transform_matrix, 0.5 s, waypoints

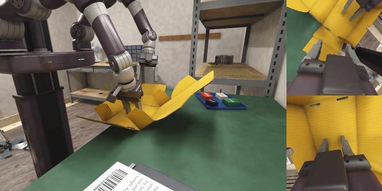R 497 -2 879, -2 35 -94, 100 5 0, 44. L 480 167 983, 12 -43 -89, -88 -47 11, 77. Base. Camera 796 -506 1126, -43 85 -29, 90 44 -2
right matrix: -0.045 0.999 -0.016 0.497 0.935 0.048 0.351 -0.002 0.351 0.001 -0.936 0.879; gripper: 0.044
left matrix: 0.468 -0.875 0.124 0.480 -0.767 -0.472 -0.434 0.167 0.438 0.108 -0.892 0.983; gripper: 0.077
base: 0.000 0.000 0.000

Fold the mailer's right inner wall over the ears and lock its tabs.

right matrix: -0.047 0.999 -0.026 0.495 0.935 0.053 0.351 -0.002 0.352 -0.007 -0.936 0.870
left matrix: 0.150 -0.988 0.017 0.511 -0.906 -0.144 -0.399 0.139 0.397 0.045 -0.917 0.983; gripper: 0.093
